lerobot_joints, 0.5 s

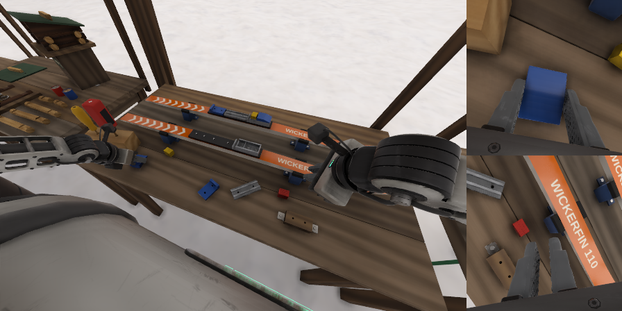R joints 65 39 -73 137 -130 91 11, 371 -69 192, 45 22 -87, 88 -25 39, 13. L joints 87 107 -128 110 -131 26 42, 301 520 32, 49 11 -87, 23 -97 0, 43. Torso joints 471. Base. Head 23 52. Camera 110 30 518, 57 24 -78, 39 -92 0
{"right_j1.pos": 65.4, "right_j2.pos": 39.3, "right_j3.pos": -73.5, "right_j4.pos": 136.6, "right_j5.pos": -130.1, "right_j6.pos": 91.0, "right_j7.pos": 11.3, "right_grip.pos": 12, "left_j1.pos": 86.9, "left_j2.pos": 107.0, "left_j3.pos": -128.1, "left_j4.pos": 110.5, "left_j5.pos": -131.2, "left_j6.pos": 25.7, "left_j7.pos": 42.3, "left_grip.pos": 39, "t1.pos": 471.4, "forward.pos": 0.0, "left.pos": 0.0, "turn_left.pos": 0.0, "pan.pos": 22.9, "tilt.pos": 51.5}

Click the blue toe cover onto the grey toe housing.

{"right_j1.pos": 65.4, "right_j2.pos": 39.3, "right_j3.pos": -73.5, "right_j4.pos": 136.6, "right_j5.pos": -130.1, "right_j6.pos": 91.0, "right_j7.pos": 11.3, "right_grip.pos": 12, "left_j1.pos": 81.7, "left_j2.pos": 103.8, "left_j3.pos": -115.7, "left_j4.pos": 119.5, "left_j5.pos": -121.0, "left_j6.pos": 37.6, "left_j7.pos": 26.4, "left_grip.pos": 27, "t1.pos": 471.4, "forward.pos": -0.1, "left.pos": 0.0, "turn_left.pos": 0.0, "pan.pos": 22.9, "tilt.pos": 51.5}
